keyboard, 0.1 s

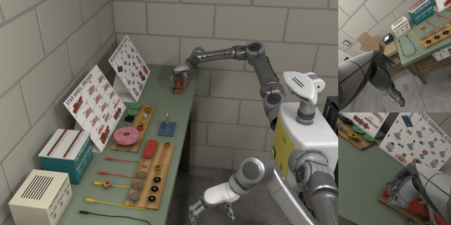R 54 1034 1950, -2 100 -2, -99 -1 16, 41, tips 14 21 134, 26 79 136, 7 77 135, -11 47 60. L 135 881 782, 0 100 0, 100 0 2, 104, tips 9 10 133, 25 -112 135, 7 -113 135, -11 -113 131. Base. Camera 1083, 0 53 85, 100 0 0

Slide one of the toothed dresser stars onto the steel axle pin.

R> x2 thumb 0 -4 1 index 0 3 0 middle 0 2 0
